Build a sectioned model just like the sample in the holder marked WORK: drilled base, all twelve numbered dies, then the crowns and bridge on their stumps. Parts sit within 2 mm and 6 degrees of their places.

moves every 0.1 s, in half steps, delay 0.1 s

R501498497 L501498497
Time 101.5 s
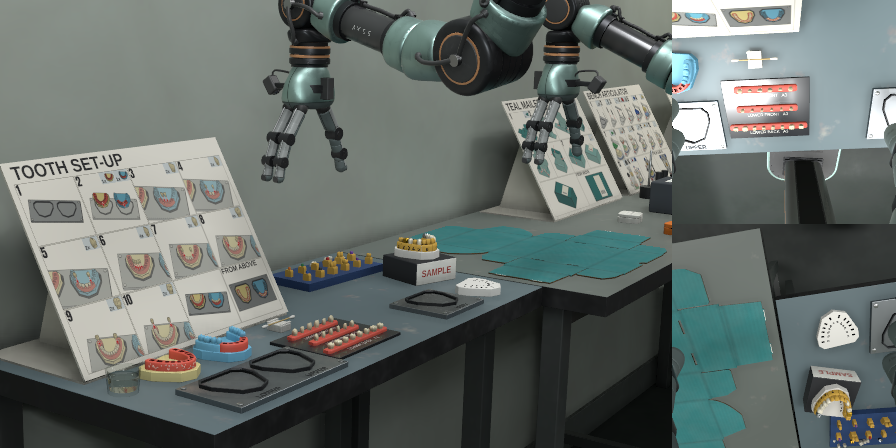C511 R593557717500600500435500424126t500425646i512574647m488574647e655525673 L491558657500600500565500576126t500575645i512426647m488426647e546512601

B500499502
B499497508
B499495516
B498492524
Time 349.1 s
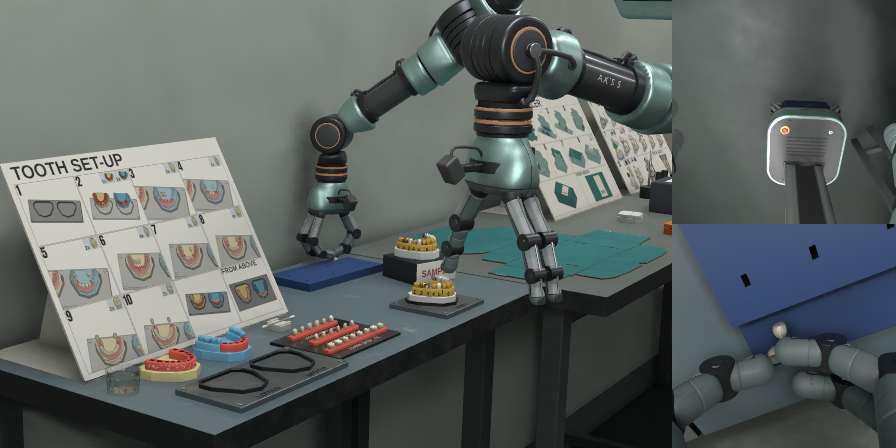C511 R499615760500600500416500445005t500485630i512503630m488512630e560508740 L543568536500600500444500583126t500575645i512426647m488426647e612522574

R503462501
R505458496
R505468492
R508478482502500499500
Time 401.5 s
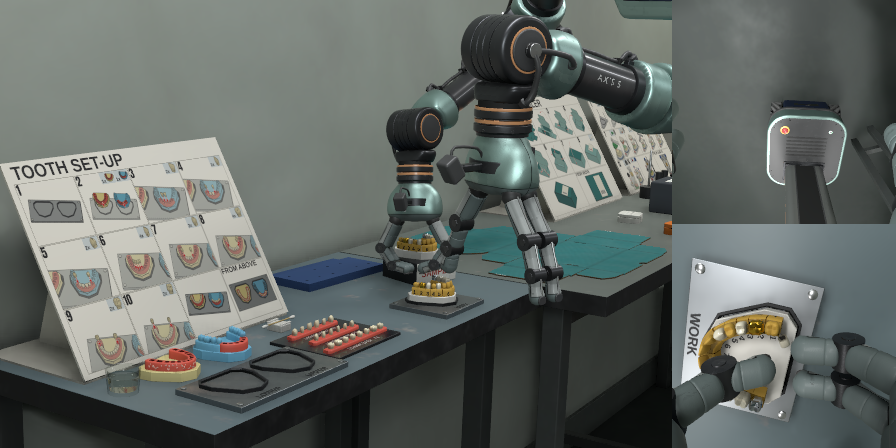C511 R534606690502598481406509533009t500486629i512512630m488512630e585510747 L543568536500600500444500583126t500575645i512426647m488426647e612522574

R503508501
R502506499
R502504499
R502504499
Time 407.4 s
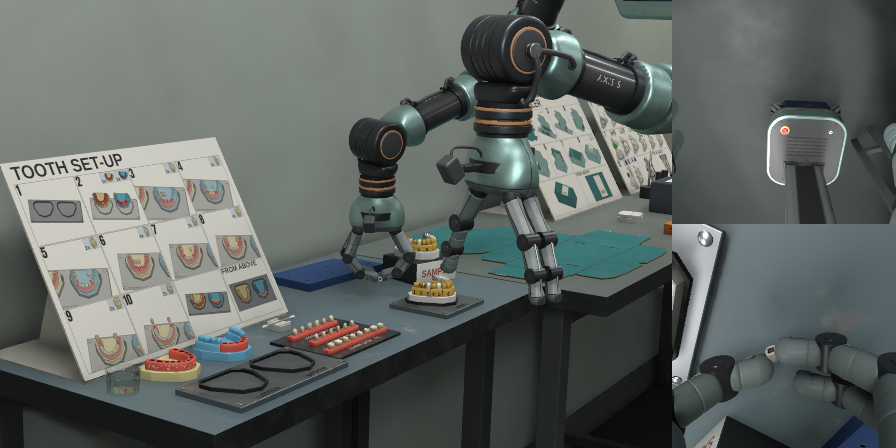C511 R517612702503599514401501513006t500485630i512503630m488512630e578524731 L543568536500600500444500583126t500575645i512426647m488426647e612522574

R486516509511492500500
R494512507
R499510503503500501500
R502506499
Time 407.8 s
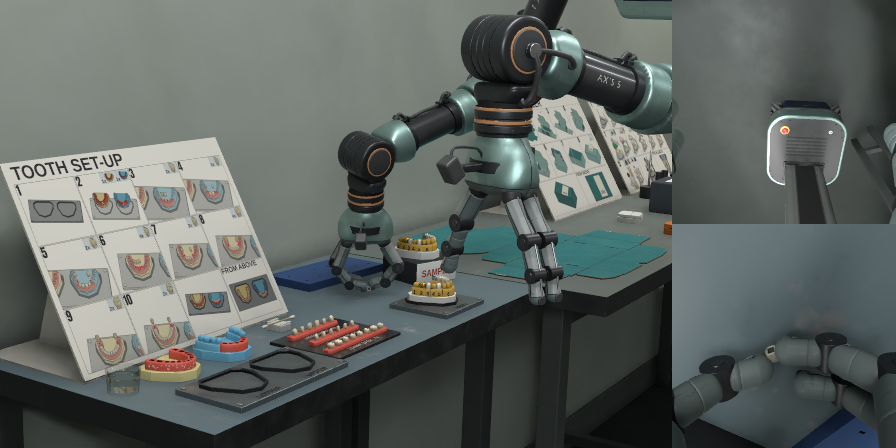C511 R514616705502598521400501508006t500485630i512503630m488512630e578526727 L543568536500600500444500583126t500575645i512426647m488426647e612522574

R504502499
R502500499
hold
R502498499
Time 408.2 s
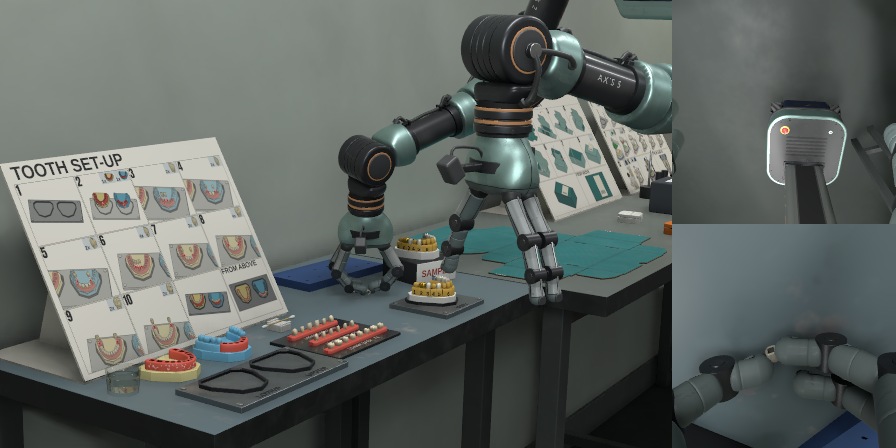C511 R514617704502598521400500508006t500485630i512503630m488512630e578527726 L543568536500600500444500583126t500575645i512426647m488426647e612522574

hold
hold
R504498500t500501500i500499500
R506498500t500499500i500501500m500501500
Rt500498500i500502500m500502500
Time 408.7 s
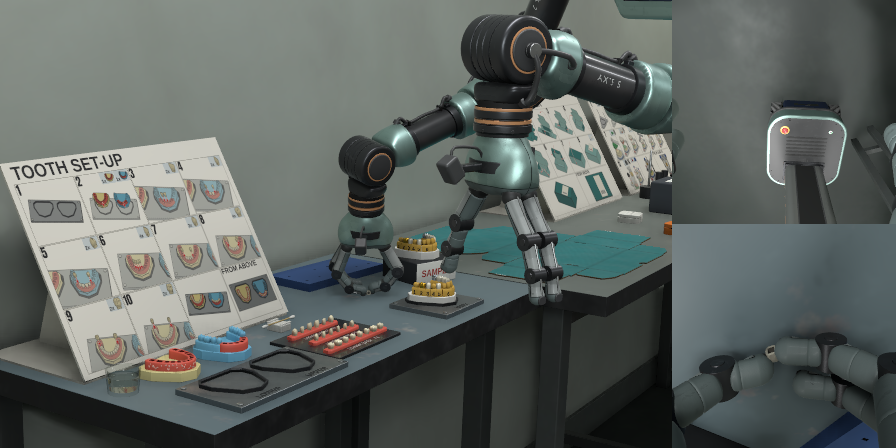C511 R515617704502598521400500508006t500485630i512503630m488513630e578527726 L543568536500600500444500583126t500575645i512426647m488426647e612522574

R504496499m500499500
Rt500499500i500505500m500499500
Rt500502499i500508500
R502496499
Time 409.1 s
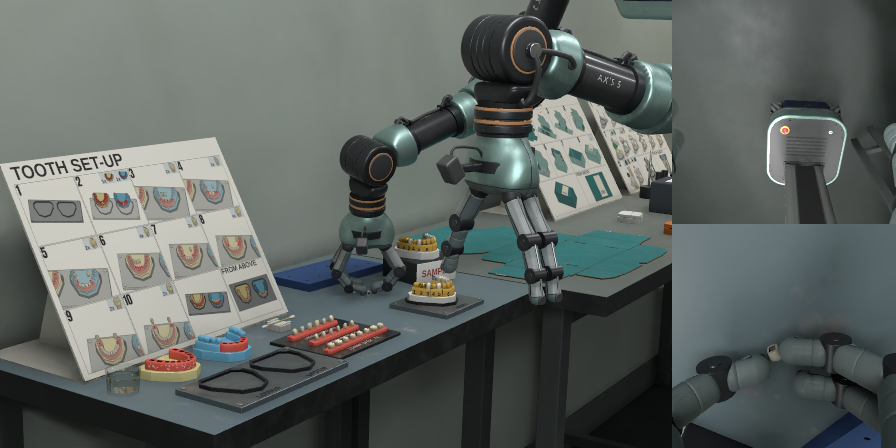C511 R515617704502598521400500508009t500484630i512508630m488512630e578527726 L543568536500600500444500583126t500575645i512426647m488426647e612522574

R502484499
R502474499500496500500t500501500
R504480500498482501500
R504490500498464501500
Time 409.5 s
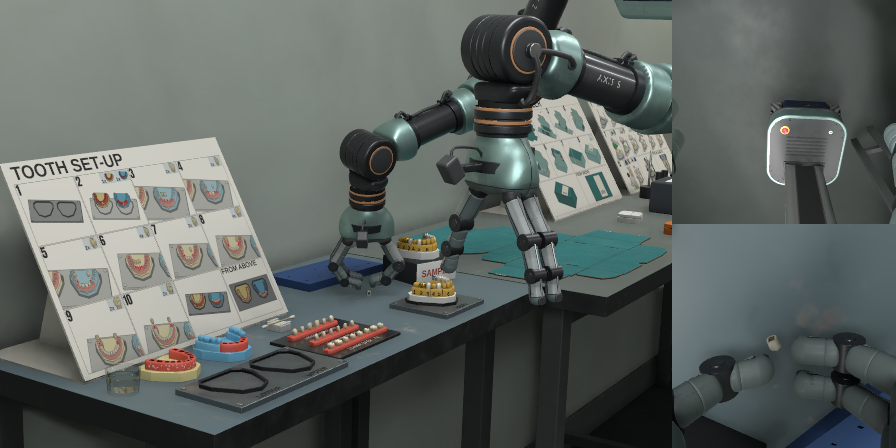C511 R515614704500598520400500503010t500486629i512512630m488512630e578525729 L543568536500600500444500583126t500575645i512426647m488426647e612522574

R504496500497440499500
R504496500496422500500
R506496500495414498500
R505496502497410497500
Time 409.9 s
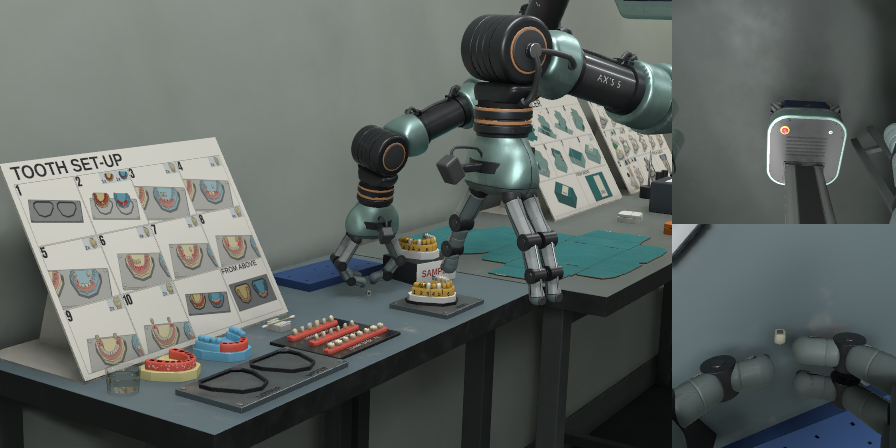C511 R515613704492598515412500453010t500486629i512513630m488512630e581522734 L543568536500600500444500583126t500575645i512426647m488426647e612522574

R503498501497408497500
R504498500496406495500
R504496500496406495500
R503496501499408496500
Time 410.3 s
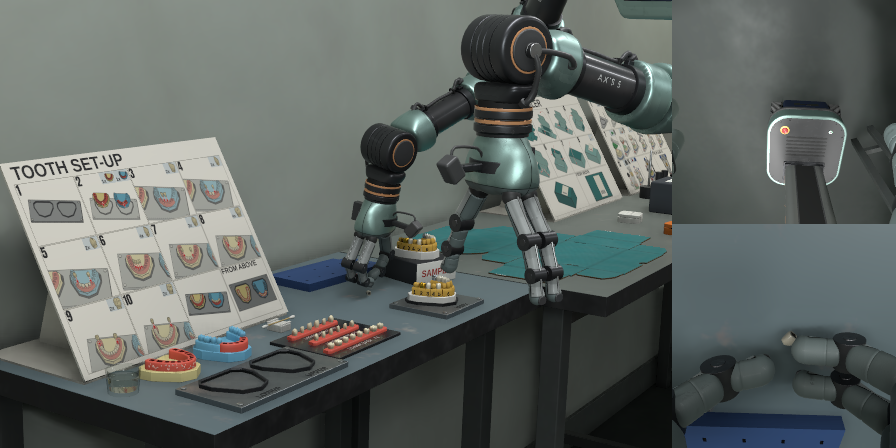C511 R516613704488599505461500408010t500486629i512513630m488512630e582518739 L543568536500600500444500583126t500575645i512426647m488426647e611522574

R503498501499406496500
R503498501500408494500
R503498501502408495500
R503498501502408495500
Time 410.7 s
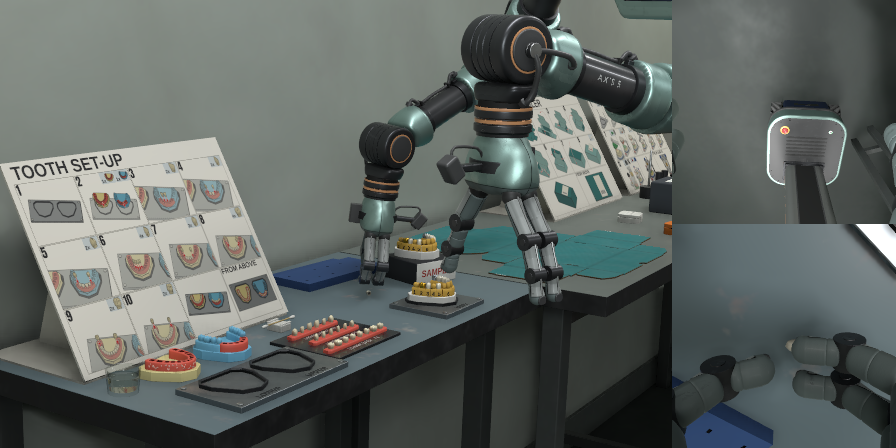C511 R516613704490599498527500404010t500486629i512513630m488512630e580515742 L543568536500600500444500583126t500575645i512426647m488426647e612522574

R502498499502406495500
R502496499503408497500
R502496499505406496500
R504498499505406496500
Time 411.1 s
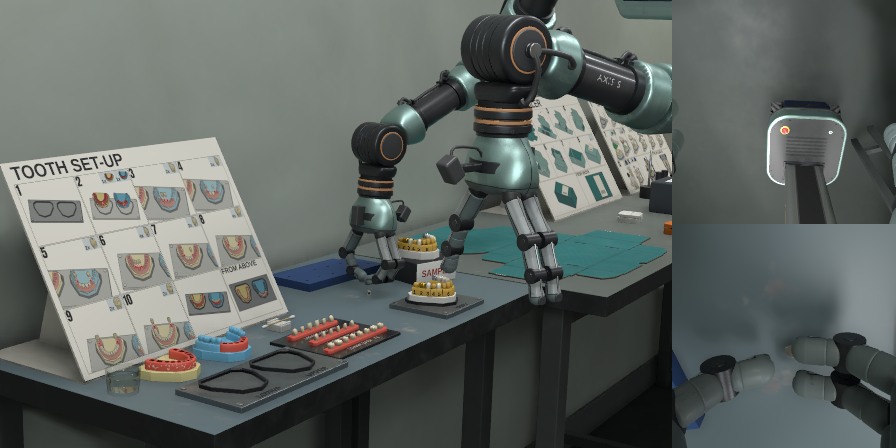C511 R516613704496600495582500443010t500486629i512513630m488512630e578515742 L543568536500600500444500583126t500575645i512426647m488426647e612522574

R504498499506408498500
R504498499506408500500
R504498499506408500500
R502498499504416500500
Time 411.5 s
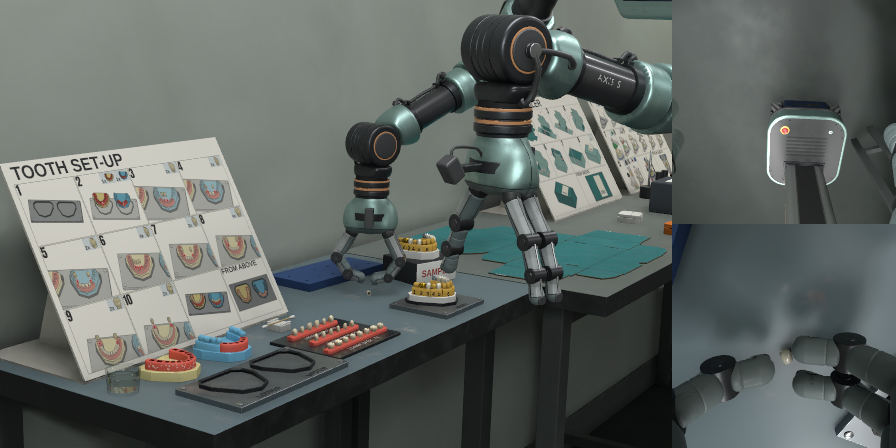C511 R516613704500600498600500506010t500486629i512513630m488512630e577516740 L543568536500600500444500583126t500575645i512426647m488426647e612522574

R503498501504432500500
R503500501503452501500
R502498499501474502500
hold
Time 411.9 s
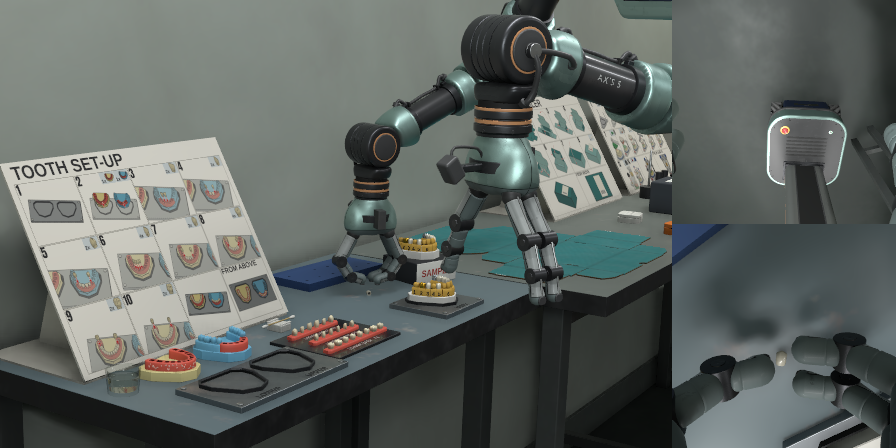C511 R516613704500600500590500543010t500486629i512513630m488512630e577517739 L543568536500600500444500583126t500575645i512426647m488426647e612522574

hold
hold
R504506500500502500500
R504514500500504500500
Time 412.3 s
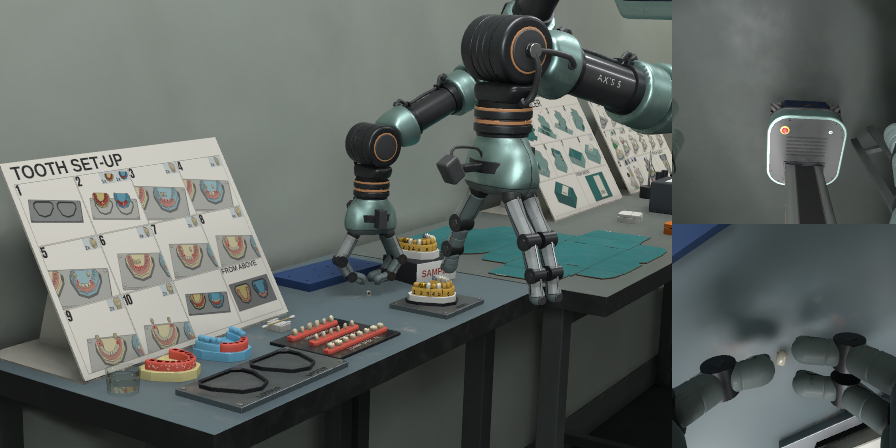C511 R516614704500600500590500543010t500486629i512513630m488512630e578517739 L543568536500600500444500583126t500575645i512426647m488426647e612522574

R504514499500504500500
R502510499
R502506499
R504502499
